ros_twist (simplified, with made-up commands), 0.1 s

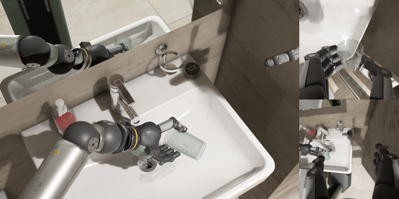R 474 -374 356, 57 16 -81, 11 -99 -11, 126, tips 0 -75 145, 23 74 147, 0 74 147, -23 74 147. L 512 -102 92, -13 -76 -64, 23 -65 72, 54, tips 0 39 145, 23 -37 147, 0 -32 147, -23 -24 147. Camera 155 187 1048, 45 -26 -85, -50 -87 0

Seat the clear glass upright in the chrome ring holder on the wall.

right_twist: {linear: {x: 0.000, y: 0.000, z: 0.000}, angular: {x: 0.00, y: 0.00, z: 0.00}}
right_gripper: {position: 0.126}
right_thumb: {thumb_x: 0.000, thumb_y: 0.000, thumb_z: 0.000}
right_index: {index_x: 0.000, index_y: 0.000, index_z: 0.000}
right_middle: {middle_x: 0.000, middle_y: 0.000, middle_z: 0.000}
right_ring: {ring_x: 0.000, ring_y: 0.000, ring_z: 0.000}
left_twist: {linear: {x: 0.073, y: -0.052, z: 0.055}, angular: {x: 0.25, y: -0.88, z: -0.09}}
left_gripper: {position: 0.039}
left_thumb: {thumb_x: 0.000, thumb_y: 0.000, thumb_z: 0.000}
left_index: {index_x: 0.000, index_y: 0.000, index_z: 0.000}
left_middle: {middle_x: 0.000, middle_y: 0.000, middle_z: 0.000}
left_ring: {ring_x: 0.000, ring_y: 0.000, ring_z: 0.000}
